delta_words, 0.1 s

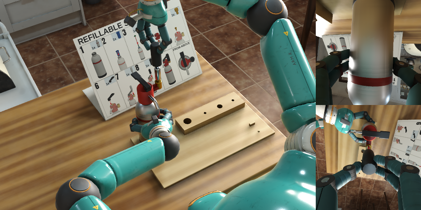R -49 701 925, 0 100 2, -67 -1 74, 19, tips 0 -19 145, 12 17 146, -12 18 146. L -83 956 899, -22 44 87, -97 1 -26, 64, tips 0 45 145, 12 -36 147, -12 -36 146. Base. Camera 1916, -4 71 71, 100 6 0

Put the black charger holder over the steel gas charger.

R down 4 tipaway 0 close 14t500515494i500488496m500489496 L right 0 tipaway 0 close 15t500462490i500531491m500530492 B500500500
